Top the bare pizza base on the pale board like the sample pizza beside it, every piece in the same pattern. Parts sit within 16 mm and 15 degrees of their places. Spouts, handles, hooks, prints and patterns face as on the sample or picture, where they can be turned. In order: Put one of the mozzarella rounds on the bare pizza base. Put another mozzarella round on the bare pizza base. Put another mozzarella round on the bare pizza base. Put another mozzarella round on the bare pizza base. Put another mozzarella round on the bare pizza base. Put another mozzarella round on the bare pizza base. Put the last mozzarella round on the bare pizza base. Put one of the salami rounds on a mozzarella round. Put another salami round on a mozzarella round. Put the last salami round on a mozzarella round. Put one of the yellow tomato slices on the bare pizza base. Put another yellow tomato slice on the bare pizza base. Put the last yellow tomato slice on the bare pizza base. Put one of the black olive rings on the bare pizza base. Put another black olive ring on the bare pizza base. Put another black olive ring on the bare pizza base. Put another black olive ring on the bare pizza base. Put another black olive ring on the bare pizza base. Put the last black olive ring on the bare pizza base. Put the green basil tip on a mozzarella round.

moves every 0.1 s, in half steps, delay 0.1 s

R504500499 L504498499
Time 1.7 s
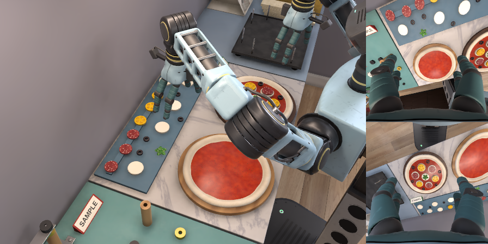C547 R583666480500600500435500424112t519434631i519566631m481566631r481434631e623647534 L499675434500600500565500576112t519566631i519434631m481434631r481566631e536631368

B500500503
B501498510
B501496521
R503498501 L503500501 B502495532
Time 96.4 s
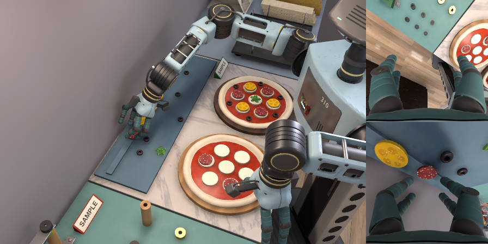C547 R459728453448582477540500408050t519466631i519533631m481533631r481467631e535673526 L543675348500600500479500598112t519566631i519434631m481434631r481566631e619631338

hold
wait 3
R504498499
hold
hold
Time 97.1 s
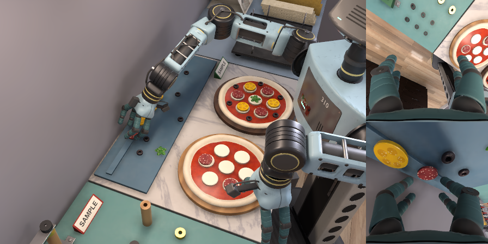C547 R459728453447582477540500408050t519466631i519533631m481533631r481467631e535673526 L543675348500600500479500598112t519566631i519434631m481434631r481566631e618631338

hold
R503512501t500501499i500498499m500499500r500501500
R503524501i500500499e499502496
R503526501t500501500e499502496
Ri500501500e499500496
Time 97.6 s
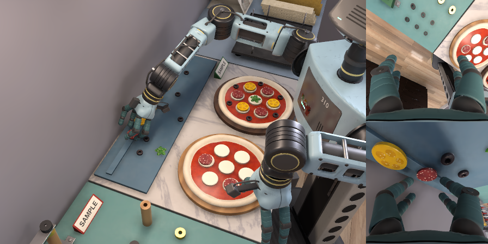C547 R459730453447582477540500408048t519467631i519532631m481533631r481467631e535673526 L543675348500600500479500598112t519566631i519434631m481434631r481566631e618631338

hold
hold
hold
Rt500506500i500494500m500494500r500506500
R501500502t500501500i500498500m500498500r500502500
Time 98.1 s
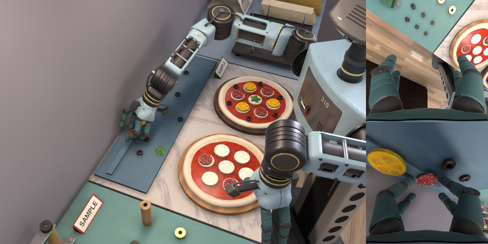C547 R459732453447582477540500408049t519468631i519533631m481532631r481468631e535673526 L543675348500600500479500598112t519566631i519434631m481434631r481566631e618631338

Rt500505499i500493499m500493499r500507499
Rt500505500i500495500m500495500r500505500
hold
R503498501t500500501i500501501m500496501r500504501
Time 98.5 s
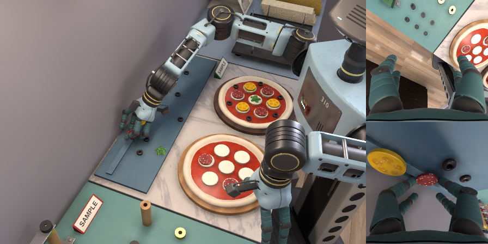C547 R459732453447582477540500408038t519473631i519528631m481526630r481474631e535673526 L543675348500600500479500598112t519566631i519434631m481434631r481566631e618631338

R503492501m500496500r500504500
R503484501t500503499i500496499r500503499
R503468501t500507498i500491498m500494498r500506498
R503458501
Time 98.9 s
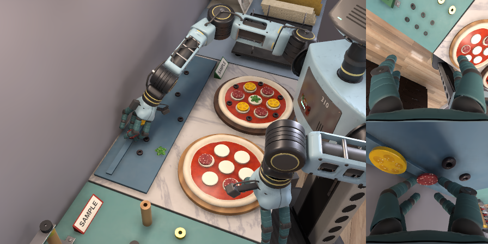C547 R459731453447582477540500408038t519474631i519528631m481522631r481478631e535673526 L543675348500600500479500598112t519566631i519434631m481434631r481566631e618631338

R502464499
R502476499
hold
hold
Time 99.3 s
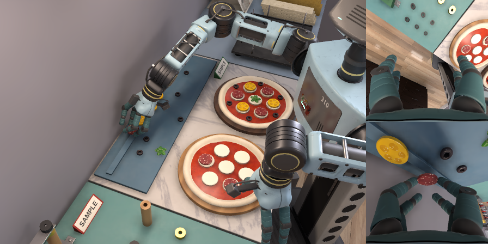C547 R459726453447582477540500408035t519476631i519527631m481518629r481482629e535671526 L543675348500600500479500598112t519566631i519434631m481434631r481566631e618631338

hold
R516488499500502500500
R534480493
R561476487
R584482479
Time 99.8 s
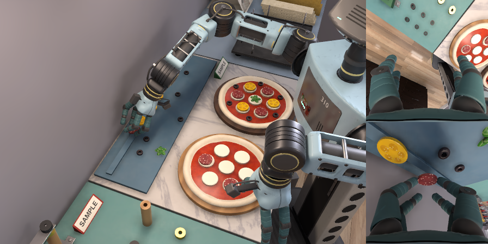C547 R461724453447582477539500408034t519476631i519526631m481518629r481482629e536671527 L543675348500600500479500598112t519566631i519434631m481434631r481566631e618631338

R605488473
R618494468500502500500e508484512
R626498468e506482506
R630500467e504480499
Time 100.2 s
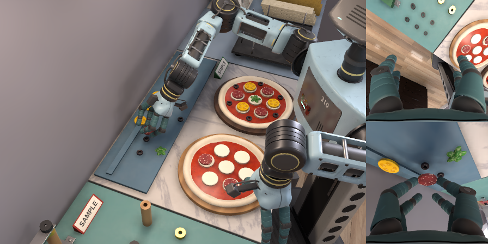C547 R476722449447582478539500408033t519476630i519526631m481518629r481482629e537668530 L543675348500600500479500598112t519566631i519434631m481434631r481566631e618631338

R632502466
R634500465499502498500
R634500465
R632498466
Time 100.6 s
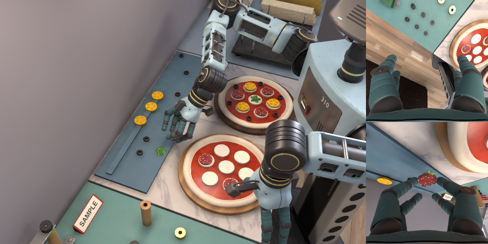C547 R497722443446581478538500407033t519477630i519525631m481518629r481482629e538666530 L543675348500600500479500598112t519566631i519434631m481434631r481566631e618631338

R632500466
R632500466e485480440
R634500465501502497500e482478426
R630500467e485478413
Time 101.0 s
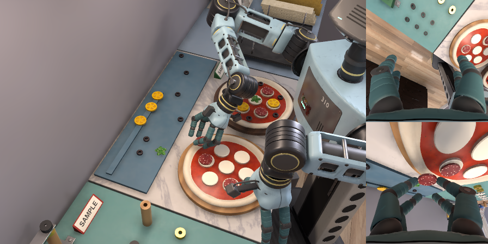C547 R518722437446581478537500407032t519477630i519525631m481518629r481482629e536664523 L543675348500600500479500598112t519566631i519434631m481434631r481566631e618631338

R622500469e488482409
R611502473500502500500
R589506478
R568512484
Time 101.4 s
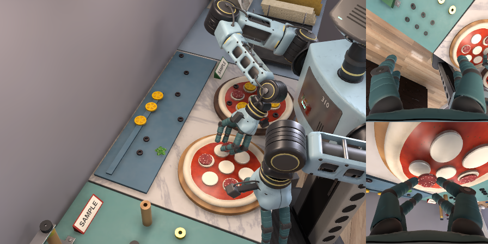C547 R538722431446582480536500407032t519477630i519525631m481518629r481482629e533660509 L543675348500600500479500598112t519566631i519434631m481434631r481566631e618631338

R543522490
R526528496
R513530500t500504500i500493499r500501500
R507524502
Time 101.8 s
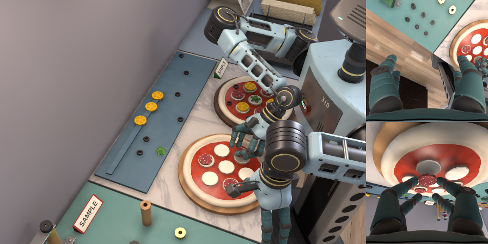C547 R547725429446582480535500406032t519477630i519525630m481518629r481482629e533661500 L543675347500600500479500598112t519566631i519434631m481434631r481566631e618631338

hold
hold
R501502502
hold
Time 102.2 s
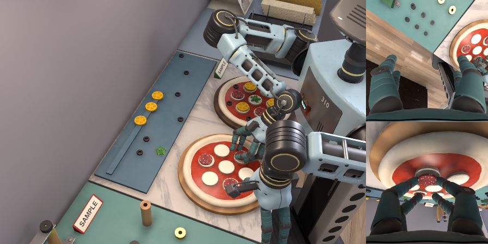C547 R547728429446582480536500407031t519477631i519525631m481518629r481483629e532662498 L543675347500600500479500598112t519566631i519434631m481434631r481566631e618631338

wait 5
R501500504
hold
hold
hold
R501492502t500502499i500497499
R501484502t500501500i500501500
R501474502t500498500i500502500m500502500r500498500
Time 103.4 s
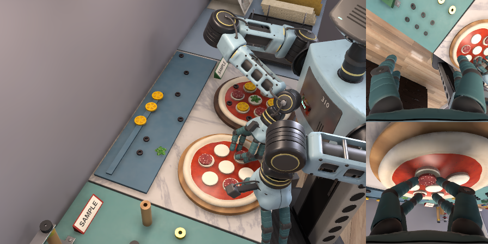C547 R547728429446582480535500407031t519477631i519525631m481518629r481483629e532662499 L543675348500600500479500598112t519566631i519434631m481434631r481566631e618631338

R497470505t500495500i500504500m500505500r500495500
R484472509t500489500i500510500m500512501r500487501
R464476518499498503500m500513501r500486501
R435484527497496505500i500505500m500511501r500488501
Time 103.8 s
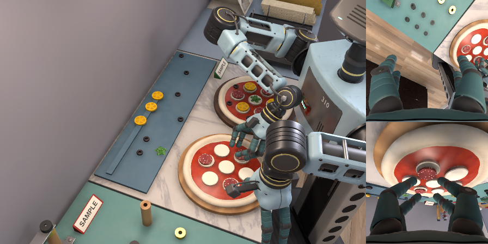C547 R546724429446582480536500407041t519472631i519529631m481523629r481478630e533660501 L543675347500600500479500598112t519566631i519434631m481434631r481566631e618631338

R410492539496494506500m500507501r500493501
R389498548496494508500e518510616
R377500554
R372498558498496507500r500499500
